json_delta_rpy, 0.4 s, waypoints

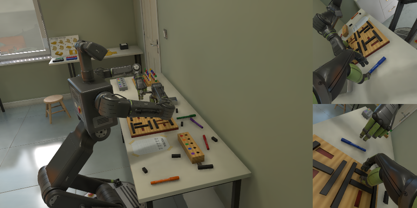R 474 132 46, 0 2 -100, 34 94 2, 20, tips 15 29 124, 23 64 126, 7 65 126, -10 42 57, -22 41 51. L 452 287 84, 0 0 -100, 28 96 0, 27, tips 15 -26 124, 24 -68 126, 7 -68 126, -10 -40 66, -22 -39 59. Base. Camera -311 -1300 832, 45 79 -42, 85 -52 -7

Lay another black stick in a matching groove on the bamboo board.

{"right": {"position": {"x": -15.6, "y": -143.2, "z": 31.1}, "rotation": {"roll": 0.2, "pitch": -0.1, "yaw": -1.5}, "grip": 0.29, "thumb": {"thumb_x": 0.0, "thumb_y": -3.9, "thumb_z": 0.0}, "index": {"index_x": -0.1, "index_y": 3.6, "index_z": -0.1}, "middle": {"middle_x": -1.0, "middle_y": 3.3, "middle_z": 0.0}, "ring": {"ring_x": 0.1, "ring_y": -1.0, "ring_z": 6.5}, "little": {"little_x": 1.2, "little_y": -1.4, "little_z": 6.8}}, "left": {"position": {"x": 19.3, "y": -86.6, "z": 0.3}, "rotation": {"roll": 0.0, "pitch": 0.2, "yaw": 13.1}, "grip": 0.29, "thumb": {"thumb_x": -0.7, "thumb_y": -0.3, "thumb_z": 0.1}, "index": {"index_x": 0.0, "index_y": 0.4, "index_z": 0.0}, "middle": {"middle_x": 0.0, "middle_y": -0.1, "middle_z": 0.0}, "ring": {"ring_x": 0.0, "ring_y": -0.1, "ring_z": -0.1}, "little": {"little_x": 0.2, "little_y": 0.0, "little_z": 0.0}}, "base": {"forward": 0.1, "left": 0.0, "turn_left": 0.0}}
